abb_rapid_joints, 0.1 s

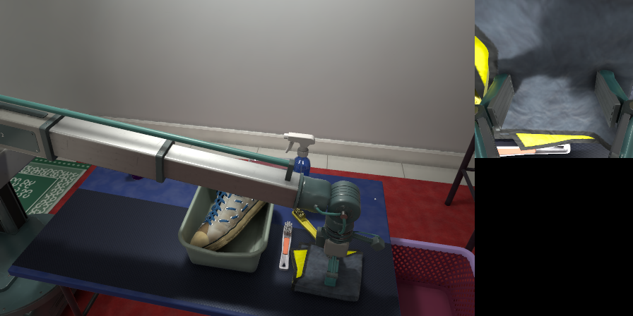R joints 0 82 250 282 0 -82 0, 1034 -4 23, 0 0 -100, 0 -100 0, 77. Torso joints 341. Camera 950 -634 812, -19 78 -59, 97 22 -2
MoveAbsJ [0.3,82.4,250.4,282.4,0.0,-82.4,-0.3], vmax, fine, tool0;
g_MoveTo 77.1;
Set_torso [341.2];

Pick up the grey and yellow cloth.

MoveAbsJ [0.3,82.6,250.3,282.2,0.0,-82.5,-0.3], vmax, fine, tool0;
g_MoveTo 67.2;
